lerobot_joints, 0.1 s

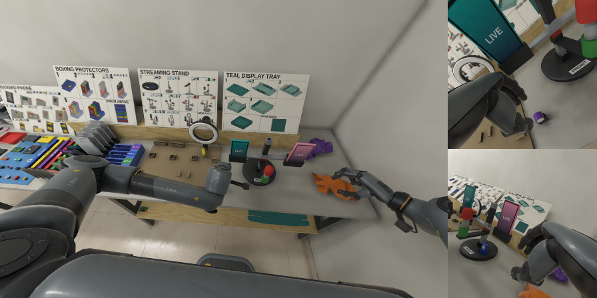R joints -32 51 24 112 117 -47 -48, 433 -402 186, 32 49 -81, 82 28 49, 37, tips 17 20 123, 26 73 124, 6 73 125, -13 40 66. L joints 48 46 -89 122 11 -81 101, 450 34 108, 0 1 -100, -100 -2 0, 36, tips 16 -20 123, 26 -73 125, 6 -73 124, -13 -40 66. Torso joints 758. Head 6 50. Camera 127 8 708, 64 7 -77, 10 -99 0
{"right_j1.pos": -31.8, "right_j2.pos": 50.6, "right_j3.pos": 23.9, "right_j4.pos": 111.6, "right_j5.pos": 116.9, "right_j6.pos": -47.5, "right_j7.pos": -48.3, "right_grip.pos": 38, "right_thumb_x.pos": 17.0, "right_thumb_y.pos": 20.1, "right_thumb_z.pos": 123.2, "right_index_x.pos": 25.9, "right_index_y.pos": 73.3, "right_index_z.pos": 124.3, "right_middle_x.pos": 5.6, "right_middle_y.pos": 73.1, "right_middle_z.pos": 124.7, "right_ring_x.pos": -13.1, "right_ring_y.pos": 40.2, "right_ring_z.pos": 66.4, "left_j1.pos": 48.1, "left_j2.pos": 46.2, "left_j3.pos": -89.0, "left_j4.pos": 122.0, "left_j5.pos": 10.7, "left_j6.pos": -80.6, "left_j7.pos": 100.7, "left_grip.pos": 38, "left_thumb_x.pos": 16.5, "left_thumb_y.pos": -20.1, "left_thumb_z.pos": 123.2, "left_index_x.pos": 25.9, "left_index_y.pos": -73.0, "left_index_z.pos": 124.5, "left_middle_x.pos": 5.6, "left_middle_y.pos": -73.2, "left_middle_z.pos": 124.3, "left_ring_x.pos": -13.1, "left_ring_y.pos": -40.0, "left_ring_z.pos": 66.4, "t1.pos": 758.0, "pan.pos": 5.9, "tilt.pos": 50.0}

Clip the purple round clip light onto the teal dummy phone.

{"right_j1.pos": -31.8, "right_j2.pos": 50.6, "right_j3.pos": 23.8, "right_j4.pos": 111.6, "right_j5.pos": 116.9, "right_j6.pos": -47.5, "right_j7.pos": -48.3, "right_grip.pos": 38, "right_thumb_x.pos": 16.3, "right_thumb_y.pos": 19.3, "right_thumb_z.pos": 123.4, "right_index_x.pos": 25.8, "right_index_y.pos": 73.2, "right_index_z.pos": 124.3, "right_middle_x.pos": 5.6, "right_middle_y.pos": 73.9, "right_middle_z.pos": 124.7, "right_ring_x.pos": -13.2, "right_ring_y.pos": 40.0, "right_ring_z.pos": 66.2, "left_j1.pos": 46.6, "left_j2.pos": 44.7, "left_j3.pos": -90.8, "left_j4.pos": 118.1, "left_j5.pos": 7.9, "left_j6.pos": -77.7, "left_j7.pos": 102.0, "left_grip.pos": 38, "left_thumb_x.pos": 16.6, "left_thumb_y.pos": -20.2, "left_thumb_z.pos": 123.2, "left_index_x.pos": 25.7, "left_index_y.pos": -73.0, "left_index_z.pos": 124.5, "left_middle_x.pos": 5.6, "left_middle_y.pos": -72.4, "left_middle_z.pos": 124.2, "left_ring_x.pos": -13.2, "left_ring_y.pos": -40.2, "left_ring_z.pos": 65.9, "t1.pos": 758.2, "pan.pos": 5.8, "tilt.pos": 50.0}
